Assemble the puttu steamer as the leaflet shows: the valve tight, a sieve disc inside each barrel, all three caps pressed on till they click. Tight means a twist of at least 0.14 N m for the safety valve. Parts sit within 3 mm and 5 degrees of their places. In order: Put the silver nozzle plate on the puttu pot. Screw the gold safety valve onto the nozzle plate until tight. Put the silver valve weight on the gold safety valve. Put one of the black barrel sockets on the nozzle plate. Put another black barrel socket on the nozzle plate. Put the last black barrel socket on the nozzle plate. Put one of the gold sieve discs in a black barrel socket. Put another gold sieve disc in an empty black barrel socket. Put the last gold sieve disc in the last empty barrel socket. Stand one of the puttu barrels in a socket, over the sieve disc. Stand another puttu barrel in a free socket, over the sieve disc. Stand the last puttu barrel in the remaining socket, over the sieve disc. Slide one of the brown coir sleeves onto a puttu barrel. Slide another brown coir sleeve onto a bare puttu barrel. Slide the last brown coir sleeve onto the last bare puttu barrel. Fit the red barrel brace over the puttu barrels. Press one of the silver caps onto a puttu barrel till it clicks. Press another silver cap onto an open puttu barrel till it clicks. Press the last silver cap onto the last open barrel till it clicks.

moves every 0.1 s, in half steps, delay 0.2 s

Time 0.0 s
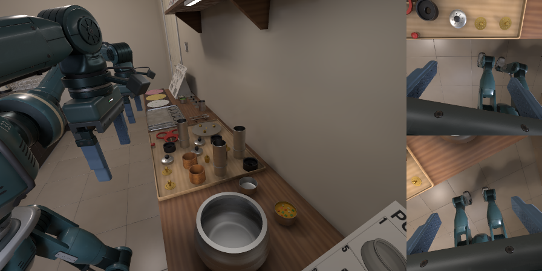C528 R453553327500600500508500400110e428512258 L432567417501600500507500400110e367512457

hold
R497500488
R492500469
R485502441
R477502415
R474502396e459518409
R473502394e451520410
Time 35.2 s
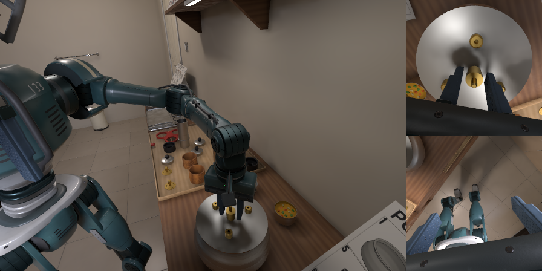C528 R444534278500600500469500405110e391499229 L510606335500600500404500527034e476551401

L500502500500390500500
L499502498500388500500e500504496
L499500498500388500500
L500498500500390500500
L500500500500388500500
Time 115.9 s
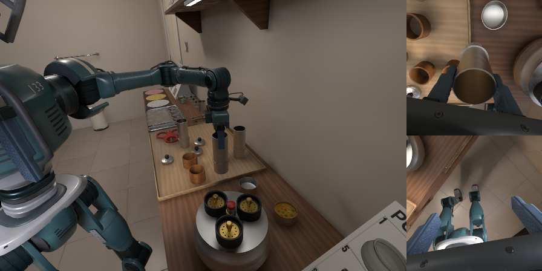C528 R444535278500600500469500405110e391499229 L508587391500600500509500400053e461539451

L499444410e539474431
Re497496499 L499446410e535470426
L499448410
L497450406
L498454404
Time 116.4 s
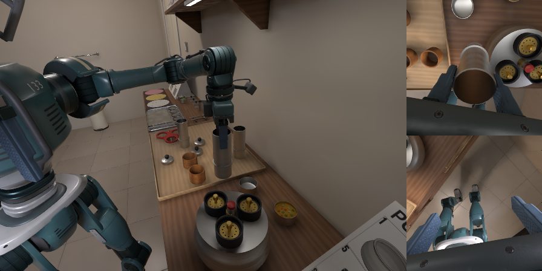C528 R444535278500600500469500405110e391499229 L508571367500600500509500400053e472533433

L498460404e515464412
L499464399e507454409
L498470397e502462402
L498484397e497478400
L499502399
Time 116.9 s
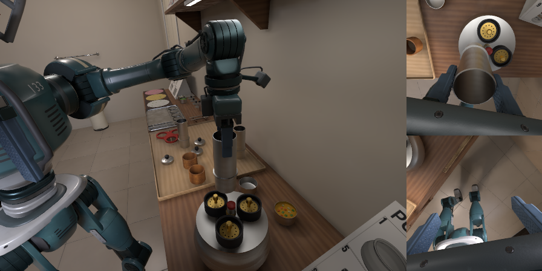C528 R444535278500600500469500405110e391499229 L508560341499600500509500400053e477524409

L499518423
L499534460
L500534489
L501518502
hold
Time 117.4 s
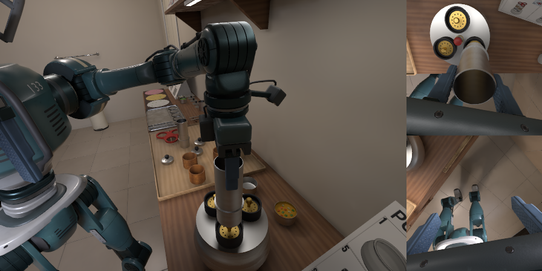C528 R444535278500600500469500405110e391499229 L508564322500600500508500400053e476523387

hold
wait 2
L499510498
L497522497
L497530499
L500530500
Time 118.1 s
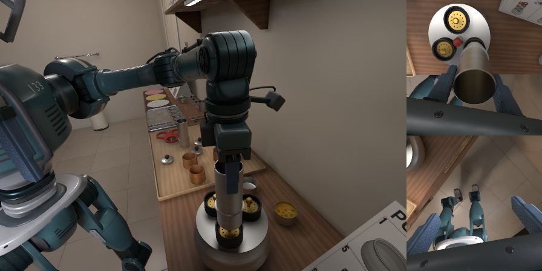C528 R444535278500600500469500405110e391499229 L508566322500600500509500400053e476524388

L500526500
L500522500
L498520501
L500518500
L500510500
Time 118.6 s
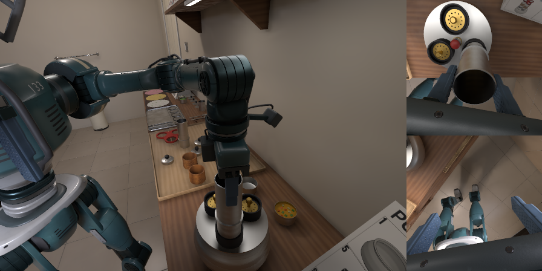C528 R444535278500600500469500405110e391499229 L508573322500600500509500400053e477528388

hold
hold
hold
L500504500500500500511
hold
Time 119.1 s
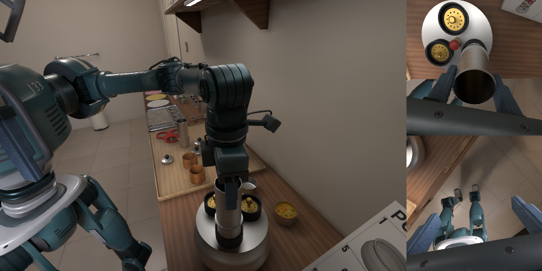C528 R444535278500600500469500405110e391499229 L507575322500600500508500400053e477530389

hold
hold
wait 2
L500478500
L500454500
L502424506e496454495
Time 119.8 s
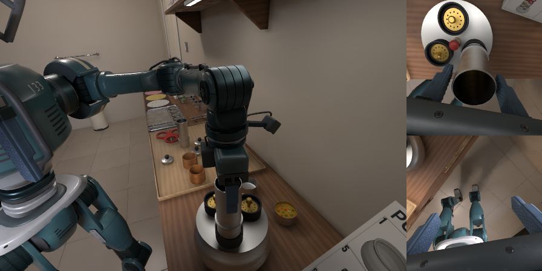C528 R444535278500600500469500405110e391499229 L507575322500600500508500400064e477530389

L505410517502500499508
L512430551
L521468584
L525504600
L524526604
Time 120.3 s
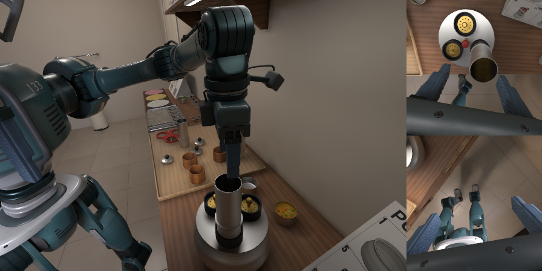C528 R444535278500600500469500405110e391499229 L509557329501600500509500400072e476521392

L522536605501500502500e496518594
L522538605
L524536603
L524536603
L524536603
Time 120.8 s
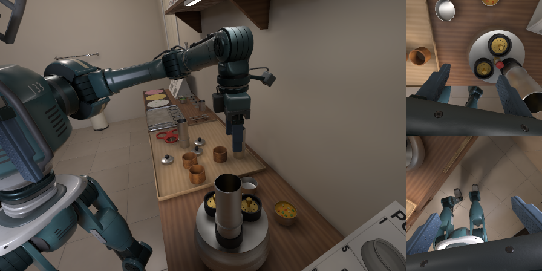C528 R444535278500600500469500405110e391499229 L515565357500600500508500400072e476525416

L524536603
L524536603e474512564
L524536603500500500500
L524534603
L522536603
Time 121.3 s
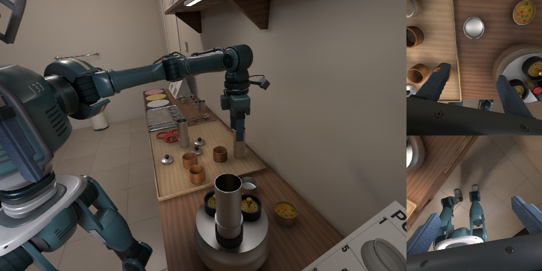C528 R444535278500600500469500405110e391499229 L521575385500600500508500400072e470531436

L524536603
L524536604
L524536604e480508530
L524536603500500500500e482506524
L524536603e484506519
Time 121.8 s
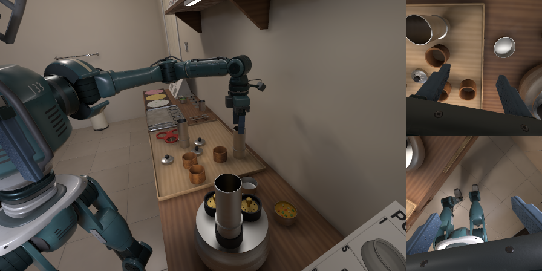C528 R444534278500600500469500405110e391499229 L527584413500600500508500400072e462535449

L521534597e492510512
L518526577e496508506
L513518553e497502503
L507510527
hold
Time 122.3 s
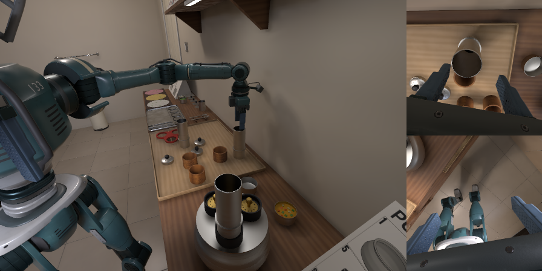C528 R444535278500600500469500405110e391499229 L531592437500600500508500400072e459537453

hold
hold
L500514500
L498530501
L498546501
L500554500
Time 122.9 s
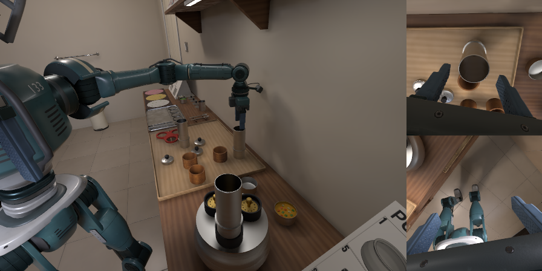C528 R444534278500600500469500405110e391499229 L532595440500600500508500400072e459537453

L500548500
L499534498
L500516500
L500504500
hold
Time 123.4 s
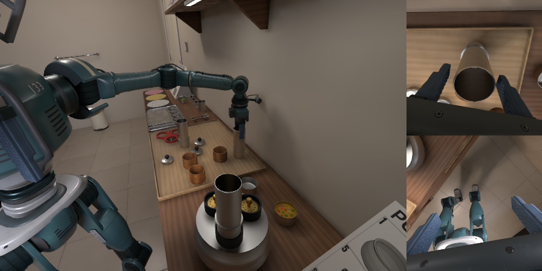C528 R444535278500600500469500405110e391499229 L532606440500600500508500400072e459541453

hold
L500500500498500501460
L500500500498500501460
L500500500500500500460
L500500500502500499460
L500500500500500500490
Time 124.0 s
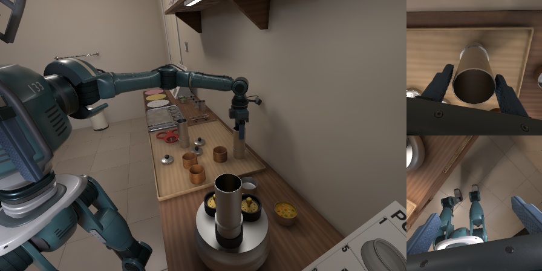C528 R444535278500600500469500405110e391499229 L532607440500600500509500400059e459542452

L501500502500500500490
L500496500500500500490
L499480498
L499458492
L496442463
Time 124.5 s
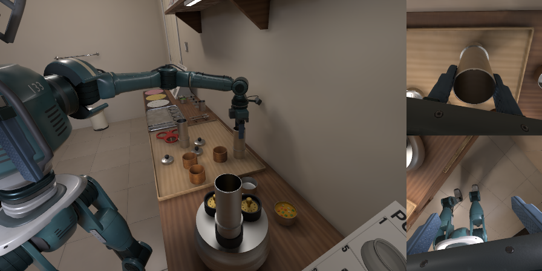C528 R444535278500600500469500405110e391499229 L532607440500600500508500400053e459542452

L492436432
L491442407
L488454399e521484477
L488460395e521482472
L487460397500500500500e525482466
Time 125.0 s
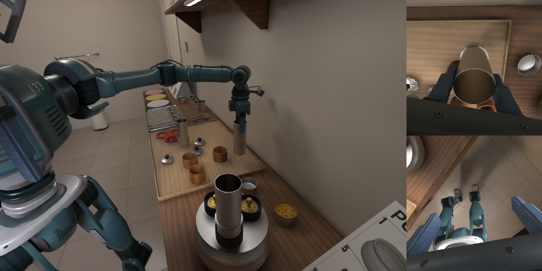C528 R444535278500600500469500405110e391499229 L531593428500600500509500400053e460538452

L488460395
L488460393
L488460395
L488458395
L486460396
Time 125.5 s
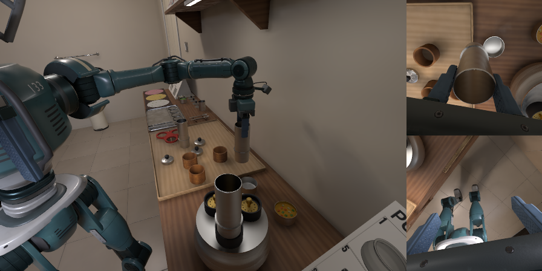C528 R444535278500600500469500405110e391499229 L528583399500600500509500400053e467534442

L488460395e527478431
L489462397e524476426
L489462397e519476424
L486460396
L487460397
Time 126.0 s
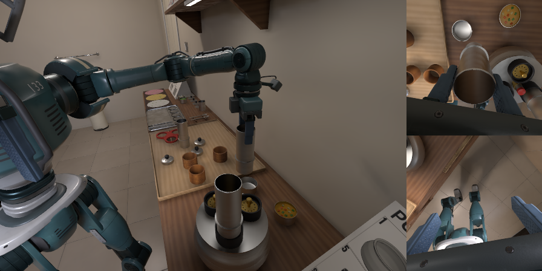C528 R444535278500600500469500405110e391499229 L525572371500600500508500400053e475529424

L488462395
L489468401
L493492428
L495516461
L499520486
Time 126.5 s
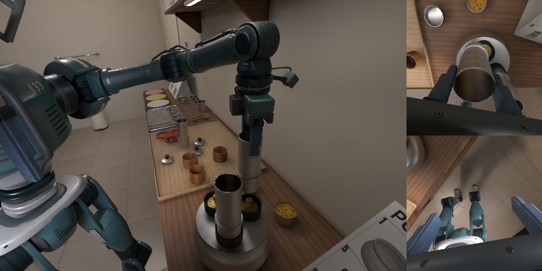C528 R444535278500600500469500405110e391499229 L522562343499600500508500400053e477524400

hold
hold
hold
hold
L500514500
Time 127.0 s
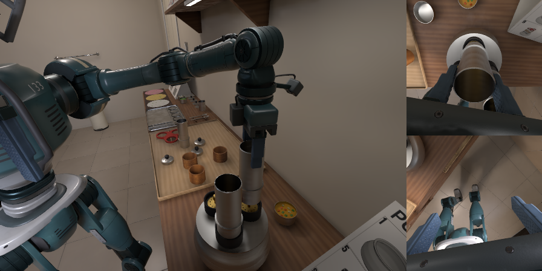C528 R444535278500600500469500405110e391499229 L522565338500600500508500400053e477525396

L500530500
L500536500
L500532500e501506504
L500526500e503506501
L500520500e503510501
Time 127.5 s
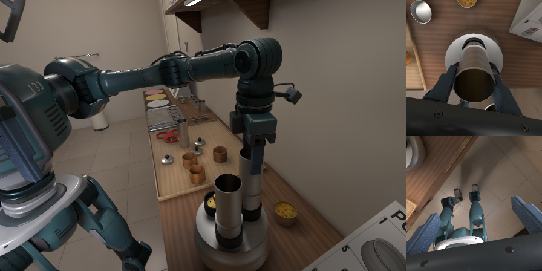C528 R444535278500600500469500405110e391499229 L522570338500600500508500400053e478527396

L498512501e503506501
hold
L500502500
hold
L500502500501500502511
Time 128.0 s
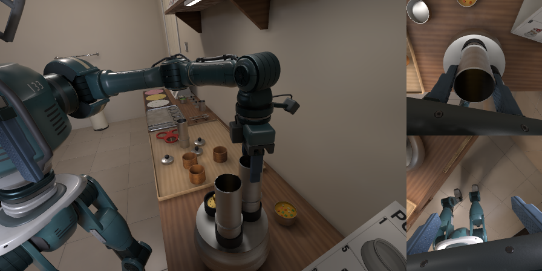C528 R444535278500600500469500405110e391499229 L522574338500600500508500400053e478529397

hold
hold
hold
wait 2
L500480500
L501454502
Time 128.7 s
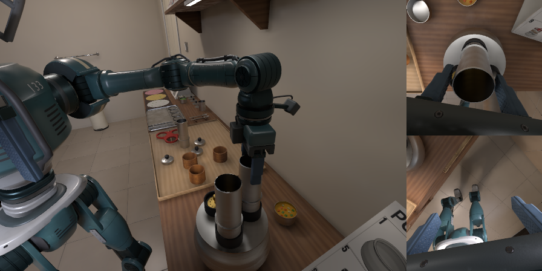C528 R444535278500600500469500405110e391499229 L522574338499600500508500400064e478529397

L497424508
L491412521500500500508
L479432551
L468468582e495486597
L462502599e491504618
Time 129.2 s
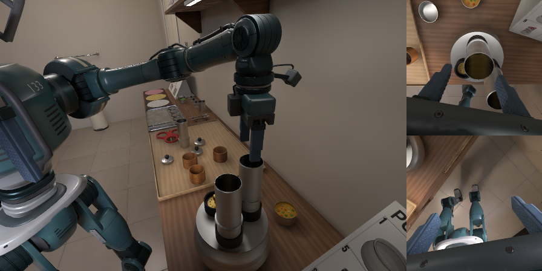C528 R444535278500600500469500405110e391499229 L521560340499600500508500400068e477523397

L459524602
L458532601
L458532601
L458532601
L458532601
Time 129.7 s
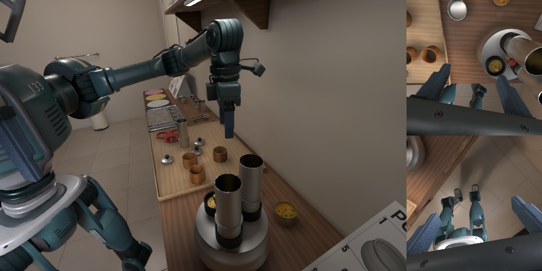C528 R444535278500600500469500405110e391499229 L510561367500600500508500400072e474524425

L458532601
L456532601
L458532601500500500500
L458532601
L457530599
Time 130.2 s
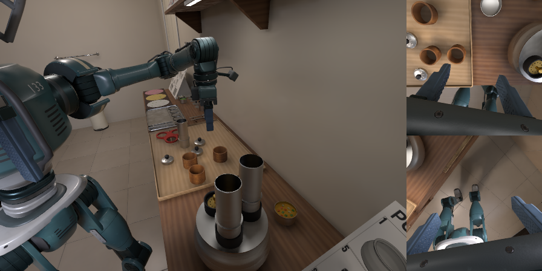C528 R444535278500600500469500405110e391499229 L498569393500600500508500400072e460531451

L458530601
L460530600
L459530598
L457530599
L458530601
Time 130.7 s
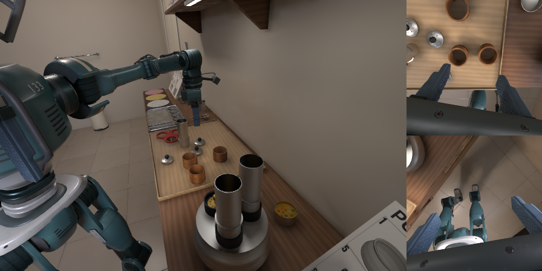C528 R444535278500600500469500405110e391499229 L486577420500600500508500400072e437534471

L460530600e407500526
L459530598e409504521
L459530598
L459530598
L460530600501500502500
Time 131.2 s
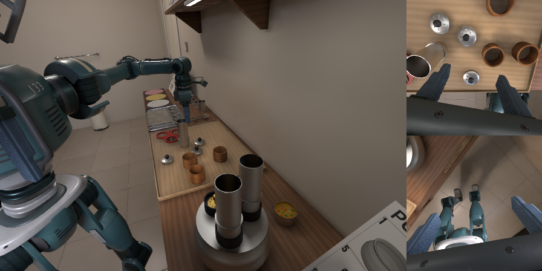C528 R444534278500600500469500405110e391499229 L475585446500600500508500400072e410534479

L460528595
L469522575
L478516552e469502497
L489508526e482504498
Le496502500
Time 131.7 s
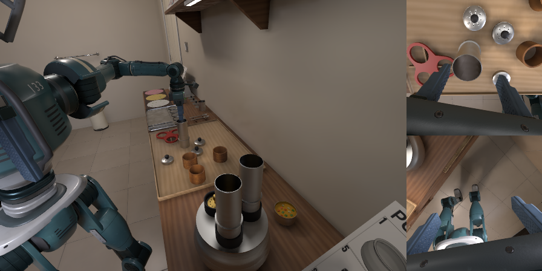C528 R444535278500600500469500405110e391499229 L465592470500600500508500400072e392532479

hold
L502500499
L500502500
L499514498
L501530497
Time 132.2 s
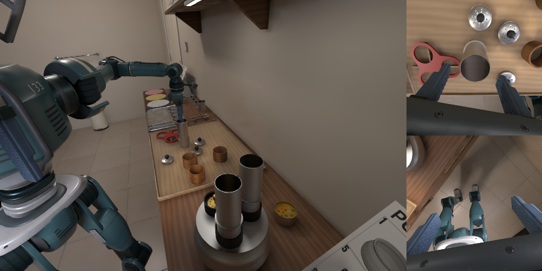C528 R444534278500600500469500405110e391499229 L464593472500600500508500400072e390532479

L501548497
L499556498
L497550499e507508502
L500534500
L500516500
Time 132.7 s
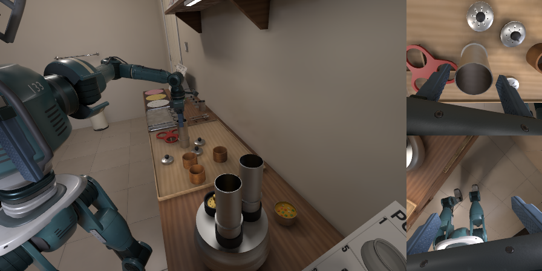C528 R444535278500600500469500405110e391499229 L464604471499600500508500400072e392532479

hold
L500500500
hold
L500500500500500500460
L500500500500500500460
L500500500500500500460
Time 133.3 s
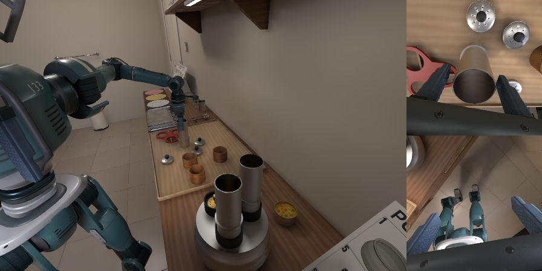C528 R444535278500600500469500405110e391499229 L464607471500600500509500400072e392533479

L500500500500500500460
L500500500500500500460
L500500500500500500490
L502496499500500500490
L501480497500500500490
L503462492
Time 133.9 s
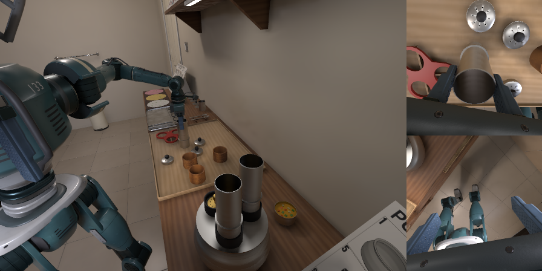C528 R444535278500600500469500405110e391499229 L464607471500600500509500400054e392533479

L508448467
L516442438
L524450413
L526462403
L527470401e563508501
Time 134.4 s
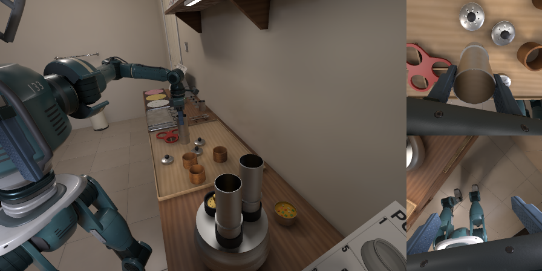C528 R444534278500600500469500405110e391499229 L466597464500600500509500400054e394532479

L527470399e571510495
L527470399499500498500
L527470399
L527470401
L527470401
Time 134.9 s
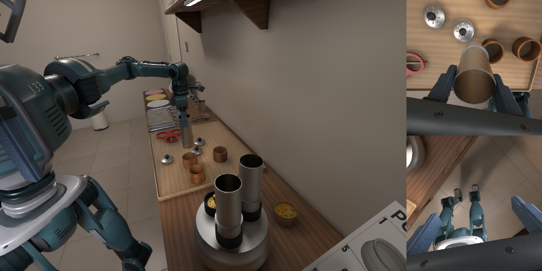C528 R444535278500600500469500405110e391499229 L473588438500600500509500400054e411534479

L527470401
L527470399
L527470399
Re500500500 L527470401e590486439
L527470401
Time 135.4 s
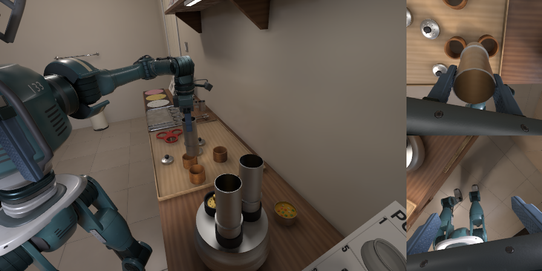C528 R444534278500600500469500405110e391499229 L481580411500600500509500400054e437534470

L527468399
L527470399
L527470399
L527470401
L527470401499500498500
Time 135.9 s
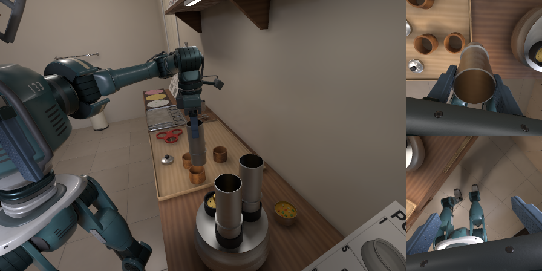C528 R444535278500600500469500405110e391499229 L489572384499600500508500400054e460530451

L527470399e542474406
L527470399
L527470399
L525478406
L519500434
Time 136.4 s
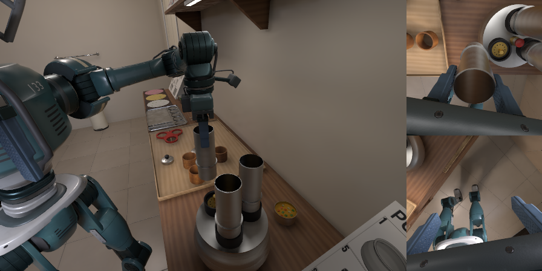C528 R444534278500600500469500405110e391499229 L497564357500600500509500400054e474525426

L510522466
L504522490
hold
hold
hold
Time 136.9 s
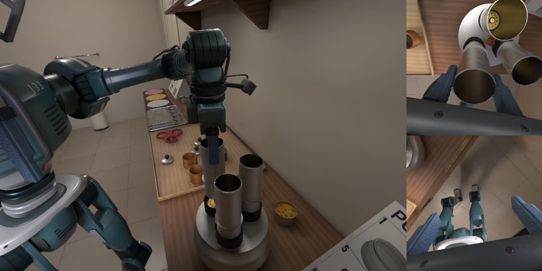C528 R444535278500600500469500405110e391499229 L501564342500600500509500400054e477524411

L500510500501500502500
L498522501
L498530501
L500530500
L500528500
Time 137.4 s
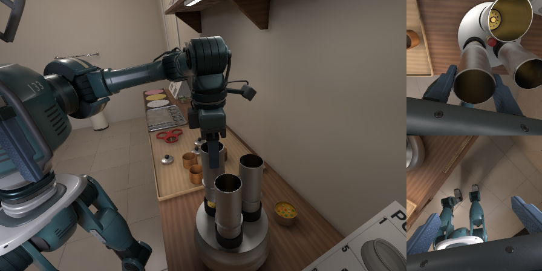C528 R444535278500600500469500405110e391499229 L501567342499600500508500400054e477526411

L500522500
L500518500
L500516500
L500510500
hold
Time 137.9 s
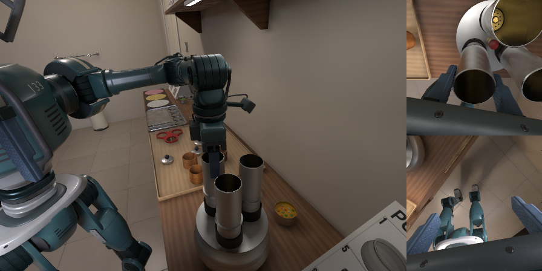C528 R444535278500600500469500405110e391499229 L501574342499600500509500400054e477529412

hold
L500502500500500500511
hold
hold
hold
hold
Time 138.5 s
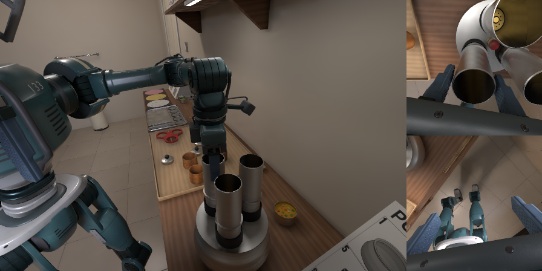C528 R444535278500600500469500405110e391499229 L501575342499600500509500400064e477530412

hold
L499480498e498484501
L498458501
L496434512500504500500
L494426528500510500519
L485446560500520500500
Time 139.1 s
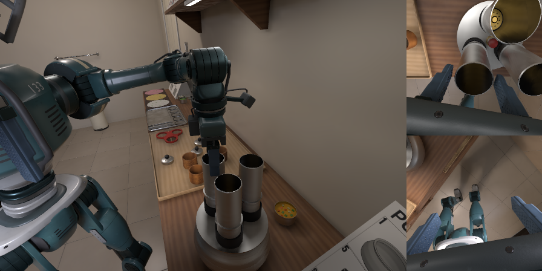C528 R444535278500600500469500405110e391499229 L500569342499600500508500400065e477527412

L477478589500528500500
L474506603501532502500
L473526601501532502500e467514597
L476542596500530500500
L476550591500530500500
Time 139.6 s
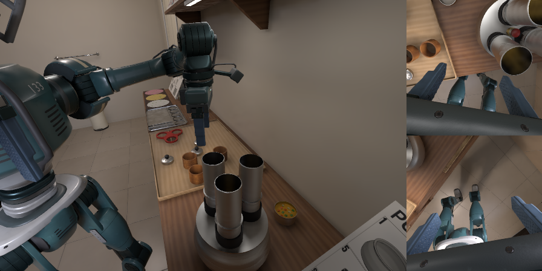C528 R444534278500600500469500405110e391499229 L495561362499600500486500401084e473525428

L475556589501530502500
L476558587501528502500
L477562582500526500500
L478566580500526500500
L479572577500524500500
